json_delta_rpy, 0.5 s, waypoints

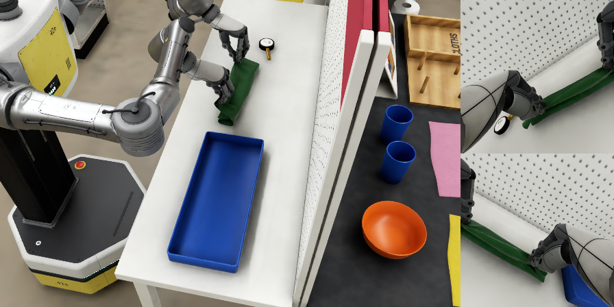R 584 108 68, 22 10 -97, 98 -6 21, 0, tips 18 47 134, 27 54 136, 8 55 135, -11 51 131. L 594 295 66, 21 -11 -97, -98 6 -21, 0, tips 17 -44 135, 26 -55 136, 4 -52 135, -11 -51 132. Base. Camera 812 -878 988, -13 63 -76, 98 20 0

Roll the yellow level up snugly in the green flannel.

{"right": {"position": {"x": -12.5, "y": 0.4, "z": -24.1}, "rotation": {"roll": -0.5, "pitch": -1.6, "yaw": -0.1}, "thumb": {"thumb_x": 2.0, "thumb_y": 18.4, "thumb_z": -7.9}, "index": {"index_x": -4.9, "index_y": -13.3, "index_z": -5.5}, "middle": {"middle_x": -2.0, "middle_y": -6.6, "middle_z": -2.7}, "ring": {"ring_x": 0.0, "ring_y": 0.7, "ring_z": 0.4}}, "left": {"position": {"x": -11.7, "y": -0.2, "z": -23.2}, "rotation": {"roll": -0.5, "pitch": -1.7, "yaw": 0.1}, "thumb": {"thumb_x": 5.6, "thumb_y": -41.5, "thumb_z": -22.7}, "index": {"index_x": -7.4, "index_y": 26.3, "index_z": -13.2}, "middle": {"middle_x": 0.9, "middle_y": 10.2, "middle_z": -5.5}, "ring": {"ring_x": 0.0, "ring_y": -0.5, "ring_z": 0.0}}}
